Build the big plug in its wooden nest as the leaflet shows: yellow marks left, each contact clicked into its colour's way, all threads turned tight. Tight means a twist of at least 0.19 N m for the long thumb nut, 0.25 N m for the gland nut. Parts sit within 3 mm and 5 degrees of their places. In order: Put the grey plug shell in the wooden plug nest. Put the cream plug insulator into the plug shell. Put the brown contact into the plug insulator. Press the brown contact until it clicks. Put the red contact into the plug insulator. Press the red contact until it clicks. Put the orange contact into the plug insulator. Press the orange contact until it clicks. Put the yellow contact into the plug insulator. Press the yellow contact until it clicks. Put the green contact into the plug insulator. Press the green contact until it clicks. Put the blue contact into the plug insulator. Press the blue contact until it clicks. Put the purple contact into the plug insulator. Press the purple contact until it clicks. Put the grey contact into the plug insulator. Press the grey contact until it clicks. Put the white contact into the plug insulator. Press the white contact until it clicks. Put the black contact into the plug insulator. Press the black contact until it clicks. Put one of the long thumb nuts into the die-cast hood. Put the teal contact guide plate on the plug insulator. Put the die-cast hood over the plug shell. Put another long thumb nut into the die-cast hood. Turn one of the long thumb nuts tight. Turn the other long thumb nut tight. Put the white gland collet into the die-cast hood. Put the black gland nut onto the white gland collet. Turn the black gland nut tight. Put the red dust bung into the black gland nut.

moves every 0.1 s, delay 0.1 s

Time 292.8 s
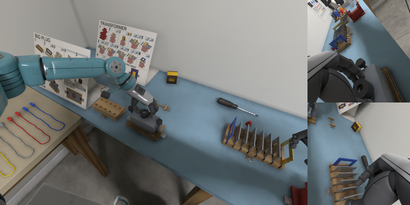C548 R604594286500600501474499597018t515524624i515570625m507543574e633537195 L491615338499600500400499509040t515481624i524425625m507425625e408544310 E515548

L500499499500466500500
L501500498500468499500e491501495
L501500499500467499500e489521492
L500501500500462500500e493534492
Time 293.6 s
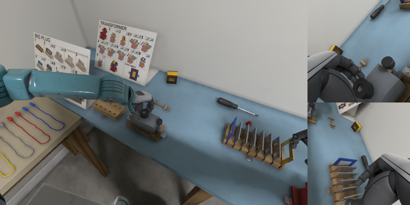C548 R604594286500600501474499597018t515524624i515570625m507543574e633537195 L491615338500600499450499413041t515481624i524425625m506425625e408554309 E515548

L501500500501453500500
L500500500501470500500
L500500500500489501500
hold
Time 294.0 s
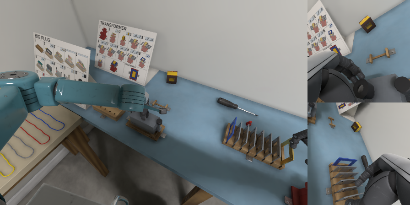C548 R604594286500600501474499597018t515524624i515570625m507543574e633537195 L491615338501600500503500400041t515481624i524425625m506425625e418560311 E515548

hold
Lt500497500i500503500m500503500
L500501500500501500500t500495500i500505500m500505500
Li500505500
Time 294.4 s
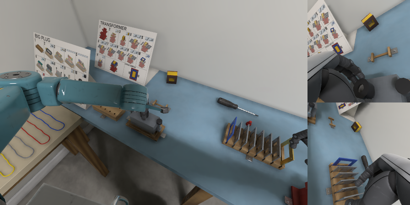C548 R604594286500600501474499597018t515524624i515570625m507543574e633537195 L491615338500600500502500400036t515479624i524427625m506428625e418559311 E515548

L500500500500501500500t500496500i500505500m500505500
Lt500501500i499501500m501500500
L500500500500504500500t501494499i499503499m500503499e497495500
L500500500500521500500t501487497i499506498m500505498e482489496
